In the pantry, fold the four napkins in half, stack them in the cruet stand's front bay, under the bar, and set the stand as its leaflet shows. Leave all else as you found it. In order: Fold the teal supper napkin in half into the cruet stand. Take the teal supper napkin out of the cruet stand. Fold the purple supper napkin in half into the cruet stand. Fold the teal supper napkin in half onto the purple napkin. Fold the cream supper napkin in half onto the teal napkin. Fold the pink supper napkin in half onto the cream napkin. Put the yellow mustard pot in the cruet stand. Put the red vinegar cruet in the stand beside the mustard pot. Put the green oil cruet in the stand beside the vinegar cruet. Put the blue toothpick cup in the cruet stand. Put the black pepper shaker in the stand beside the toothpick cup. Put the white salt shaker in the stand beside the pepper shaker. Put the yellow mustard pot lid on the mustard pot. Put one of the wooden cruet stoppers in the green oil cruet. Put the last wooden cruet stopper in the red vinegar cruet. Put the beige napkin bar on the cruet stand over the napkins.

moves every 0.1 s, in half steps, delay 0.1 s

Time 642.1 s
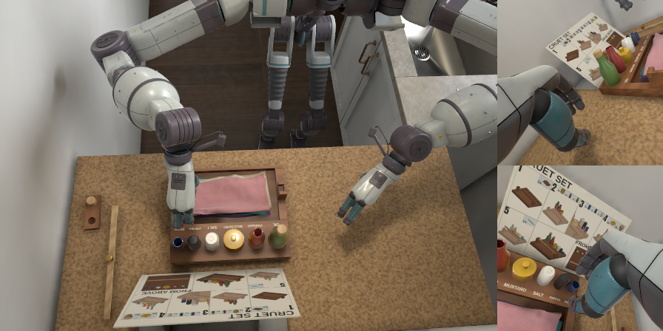C566 R460755328500600499484499401044t521526653i529590655m505591654e404740446 L581774334481595477560530574039t521472653i530412655m506412654e708703415

R404512518500512500500
R406516520500512502500
R408516519500512500500
R408518519500512500500
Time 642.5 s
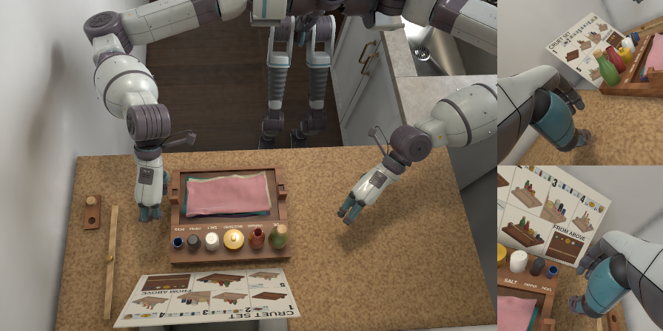C566 R440757332500600499476499403044t521526653i529590655m505591654e399735460 L581774334481595477560530574039t521472653i530412655m506412654e708703415

R406522520500514500500
R406524520500514500500
R408526519500512500500
R410530521500512500500
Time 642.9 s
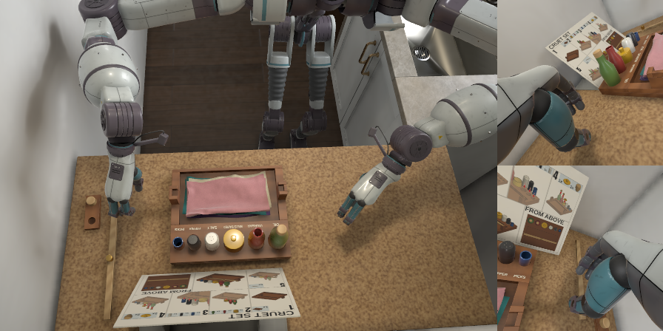C566 R420762337500600499467500406044t521526653i529590655m505591654e396728471 L581774334481595477560530574039t521472653i530412655m506412654e708703415

R410534521500512500500
R412536520499512502500
R414542520499510502500
R419548521500508500500
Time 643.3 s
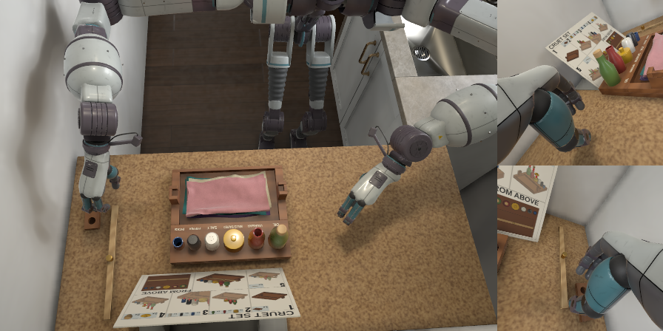C566 R401769341499600499459499409044t521526653i529590655m505591654e395721480 L581774334481595477560530574039t521472653i530412655m506412654e708703415

R426560519500508500500
R436568516
R453568512500504500500
R467554508
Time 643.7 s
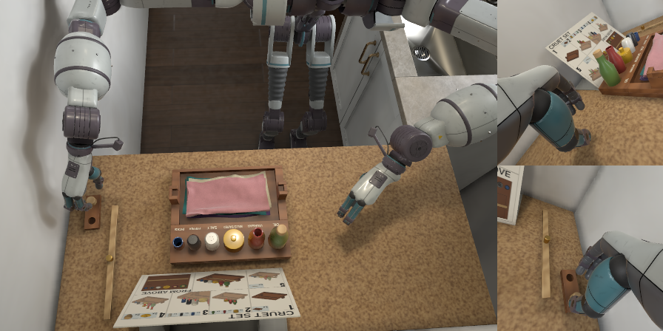C566 R387781345500600500456499410044t521526653i529590655m505591654e394718483 L581774334481595477560530574039t521472653i530412655m506412654e708703415

R479540505
R486524503
R495512503
R499504502
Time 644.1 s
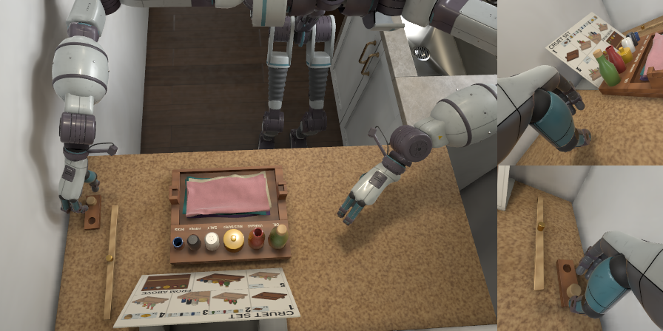C566 R382789346500600500455499411044t521526653i529590655m505591654e394718484 L581774334481595477560530574039t521472653i530412655m506412654e708703415

hold
hold
R500502498500502500500
R500506498
R500510498
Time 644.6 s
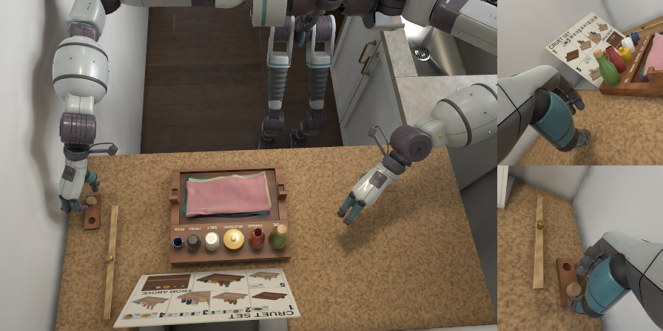C566 R382789346500600499454499411044t521526653i529590655m505591654e394718483 L581774334481595477560530574039t521472653i530412655m506412654e708703415

R498510499
R498512499
R500512500
R502512500
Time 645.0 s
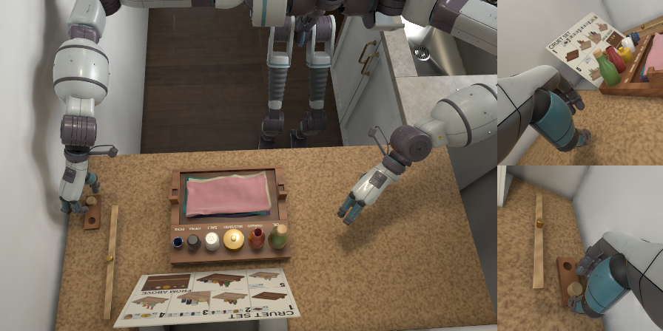C566 R382792346500600499454499411044t521526653i529590655m505591654e394719483 L581774334481595477560530574039t521472653i530412655m506412654e708703415

R500510500
R500512500
R500512500
R500512500
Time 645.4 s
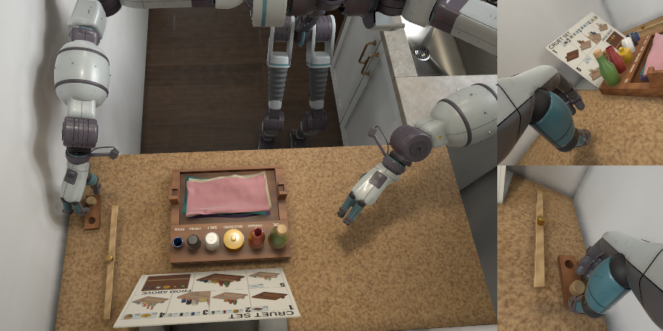C566 R382794346500600499454499411044t521526653i529590655m505591654e394720482 L581774334481595477560530574039t521472653i530412655m506412654e708703415

R500512500
R500512502
R500508502
hold
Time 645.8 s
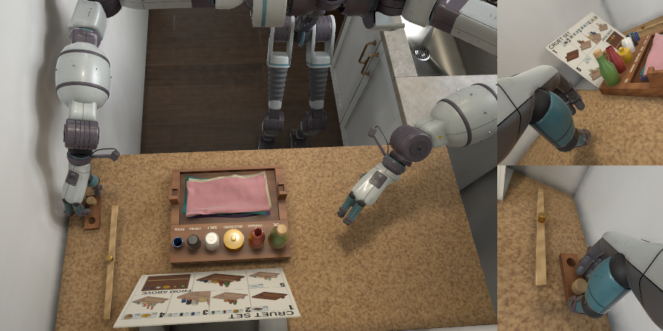C566 R382796346500600499454499411044t521526653i529590655m505591654e394720482 L581774334481595477560530574039t521472653i530412655m506412654e708703415

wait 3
R500502500i501499500
hold
hold
Rt500503500i500497500m500497500
Rt500504500i500495500m500495500
Rt500504500
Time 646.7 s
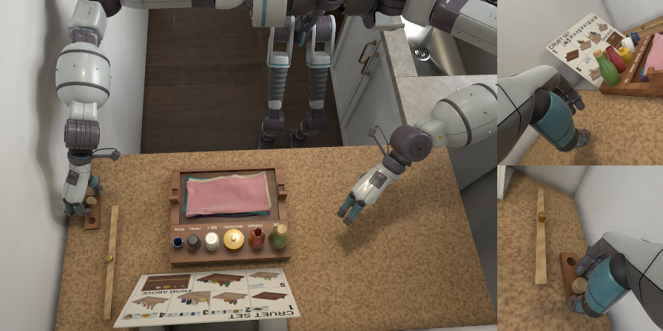C566 R382796346500600499454499411040t521528653i530589655m505588654e394720482 L581774334481595477560530574039t521472653i530412655m506412654e708703415

Rt500503500i500495500m500495500
Rt500503500i500495500m500495500
Rt500498500i500495500
Ri500494500m500495500
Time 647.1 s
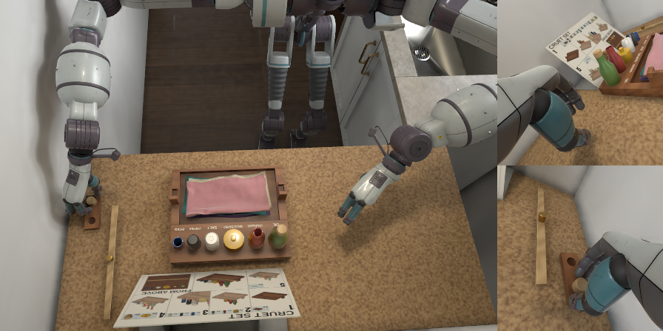C566 R382796346500600499454499411032t521530653i530583655m505582654e394720482 L581774334481595477560530574039t521472653i530412655m506412654e708703415

Ri500494500m500495500
R498504500i500494499m500495500
Ri500493499m500495500
Ri500494500m500495500
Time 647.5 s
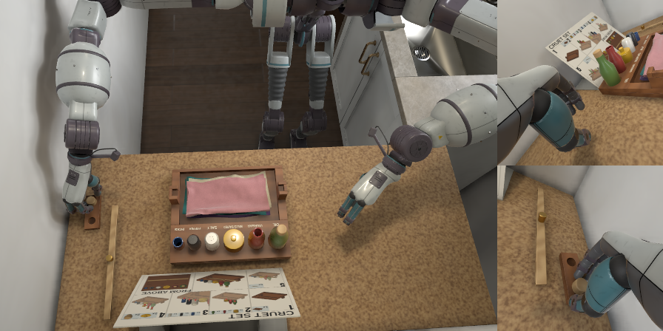C566 R382796346500600499454499411028t521528653i530577654m505576654e394720482 L581774334481595477560530574039t521472653i530412655m506412654e708703415

Rm500495500
Ri499501500m500495500
Rm500495500
Rm500495500
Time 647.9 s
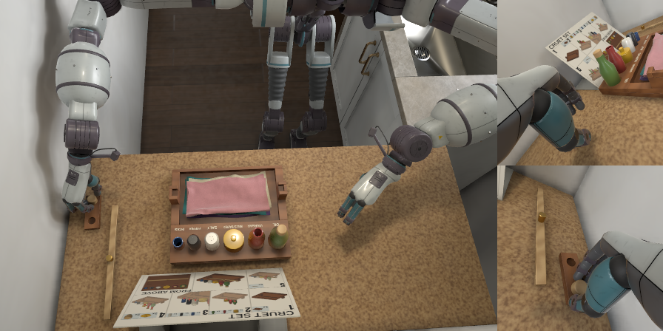C566 R382796346500600499454499411025t521528653i530576655m505570655e394720482 L581774334481595477560530574039t521472653i530412655m506412654e708703415

Rt500505499i500497499m500499499
Rt501512498i500492498m501498498
Rt502519496i500488496m501496497
Rt502519496i500488496m501495497
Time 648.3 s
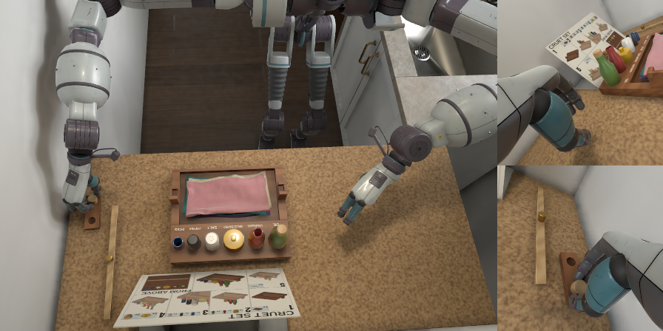C566 R382796346500600499454499411020t521531652i530574654m506570654e394720482 L581774334481595477560530574039t521472653i530412655m506412654e708703415

Ri500487496m500494497
hold
Rm500494498
Rt501517496
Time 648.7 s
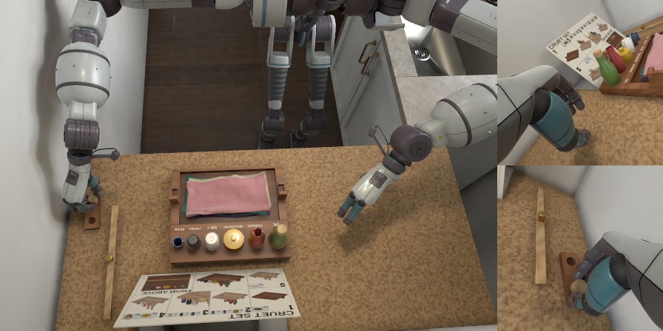C566 R382796346500600499454499411018t522532653i531573654m506568653e394720482 L581774334481595477560530574039t521472653i530412655m506412654e708703415

hold
hold
R502498500
R502494500
R502490500t501514497i499489496m501496498
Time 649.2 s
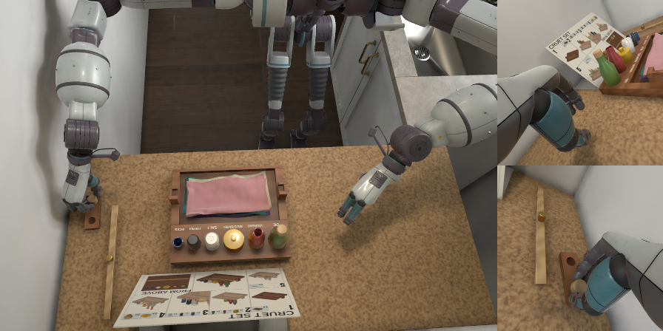C566 R382796346500600499454499411018t521532653i531573654m506569654e394720482 L581774334481595477560530574039t521472653i530412655m506412654e708703415

R500486500t501511498i499491497m501497499
R500482500
R498478500
R498476500
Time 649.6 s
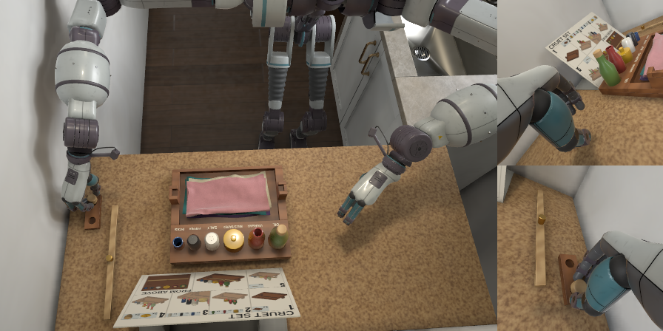C566 R382793346500600499454499411019t521532653i530573654m506569654e394719483 L581774334481595477560530574039t521472653i530412655m506412654e708703415

R500476500
R502484500
R500494500
hold
